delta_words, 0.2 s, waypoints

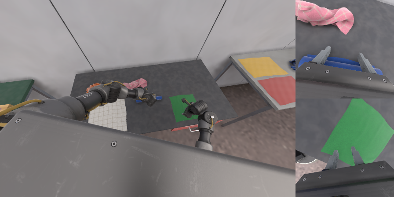R 301 750 308, -5 97 26, 58 -18 80, 40. L -1 783 495, -11 71 70, 99 1 15, 85. Base. Head 12 60. Camera 1623, 0 87 50, 100 0 0

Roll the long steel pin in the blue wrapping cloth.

R right 0 L right 1 up 11 near 10 B500500500
